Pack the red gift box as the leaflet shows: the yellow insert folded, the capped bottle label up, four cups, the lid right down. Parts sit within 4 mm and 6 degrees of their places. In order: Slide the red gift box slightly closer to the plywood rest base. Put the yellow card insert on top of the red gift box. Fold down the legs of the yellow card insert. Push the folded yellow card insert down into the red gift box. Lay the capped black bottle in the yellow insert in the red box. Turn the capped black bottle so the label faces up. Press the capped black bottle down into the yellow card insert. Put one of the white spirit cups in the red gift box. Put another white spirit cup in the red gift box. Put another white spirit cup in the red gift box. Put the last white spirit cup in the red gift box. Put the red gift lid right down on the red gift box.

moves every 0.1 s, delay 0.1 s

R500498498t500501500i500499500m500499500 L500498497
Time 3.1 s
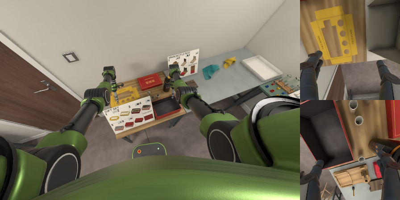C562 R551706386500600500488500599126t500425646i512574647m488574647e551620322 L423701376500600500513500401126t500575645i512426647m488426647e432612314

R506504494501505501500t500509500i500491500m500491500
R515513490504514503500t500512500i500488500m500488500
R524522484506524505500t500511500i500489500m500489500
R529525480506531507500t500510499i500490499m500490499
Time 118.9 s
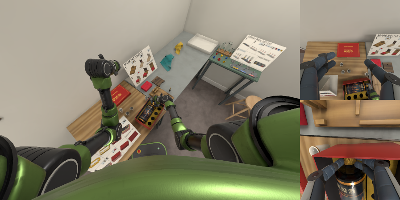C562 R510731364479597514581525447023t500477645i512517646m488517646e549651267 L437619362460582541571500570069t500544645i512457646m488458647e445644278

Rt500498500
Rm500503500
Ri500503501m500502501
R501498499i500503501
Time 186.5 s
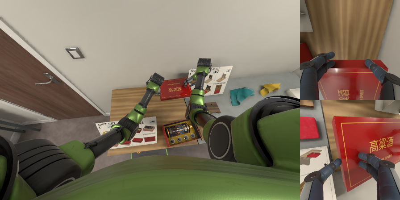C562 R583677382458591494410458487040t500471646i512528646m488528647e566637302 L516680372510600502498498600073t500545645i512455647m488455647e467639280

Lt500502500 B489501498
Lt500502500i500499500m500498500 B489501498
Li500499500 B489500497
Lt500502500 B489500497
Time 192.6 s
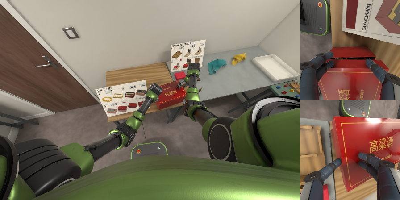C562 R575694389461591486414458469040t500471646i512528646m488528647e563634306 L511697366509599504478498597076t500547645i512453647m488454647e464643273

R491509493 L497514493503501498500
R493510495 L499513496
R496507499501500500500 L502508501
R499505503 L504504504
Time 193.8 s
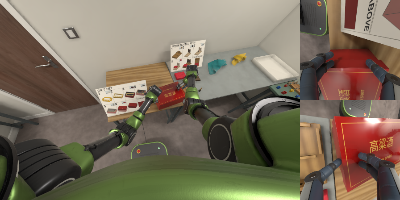C562 R575701390461591484414458470040t500471645i512528646m488528647e564632309 L510704367510599502478500597077t500547645i512453647m488454647e464642274

hold
hold
hold
hold
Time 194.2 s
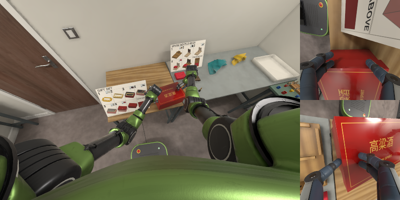C562 R575702390461590483414457471040t500471645i512528646m488528647e564631311 L510705367510600501478502597077t500547645i512453647m488454647e465642275

R497503498 L502501499
R496506497 L502504499
R496509497t500507499 L502508499
R496510497 L501509499
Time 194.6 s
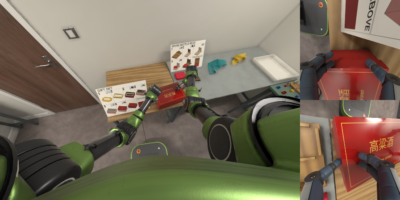C562 R575704390461590483414457471040t500471645i512528646m488528647e564630311 L510706367510600501478502597077t500547645i512453647m488454647e465642275

R496511497 L501510499
R497511498 L501510499
R497508498 L502507499
Rt500508498
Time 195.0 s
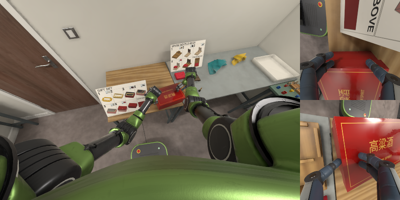C562 R574707390461590482414457471040t500471646i512528646m488528647e564630311 L510710367509600501478502597077t500547645i512453647m488454647e465642275

hold
hold
R499499500500500501500 L499497500
R503495502 L495493499
R506480503500500502500 L494478499
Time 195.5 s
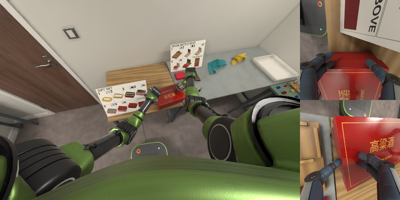C562 R575708390461590483414457471039t500472645i512528646m488528647e564629312 L510710367510600501478502597078t500548645i512453647m488454647e465642275

R509462504t500505499 L493461498
R509446503t500502500 L495446498t500501500m500499500
R506439501t500495501 L497440497499500500500
R504442500t500494501 L499443498
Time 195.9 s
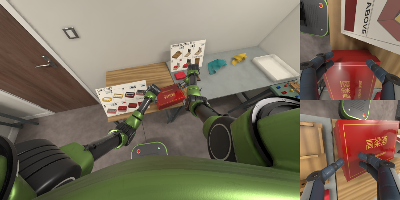C562 R577699391459590483415456471034t500478644i512528646m488528647e565629312 L508700367510599501478501598078t500548645i512453647m488453647e463643273

R503451500t500494501 L499452499
R502467500 L499468499
hold
hold
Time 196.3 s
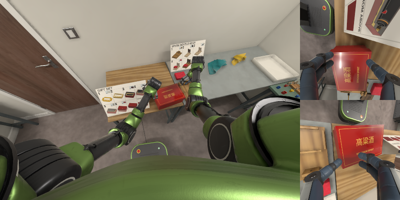C562 R579682392460590483415456471039t500472645i512528646m488528647e566629312 L508684367510599500478502598079t500549645i512453647m488452647e464642275

hold
hold
hold
hold
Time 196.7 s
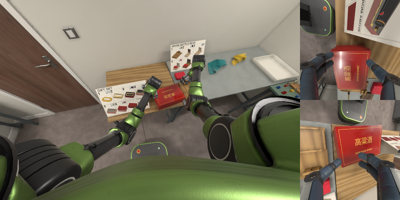C562 R579681392459590483415456471040t500471645i512528646m488528647e566629312 L508683367510599500478502598079t500549645i512453647m488452647e464642275

hold
hold
hold
hold
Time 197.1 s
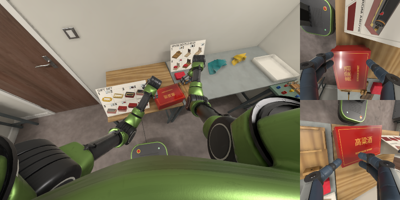C562 R579681392459590483415456471040t500471645i512528646m488528647e566629312 L508683367510599500478502598079t500549645i512453647m488452647e464642275

hold
hold
hold
hold
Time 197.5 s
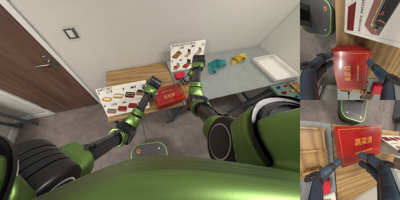C562 R579681392459590483415456471040t500471645i512528646m488528647e566629312 L508683367510599500478502598079t500549645i512453647m488452647e464642275

done
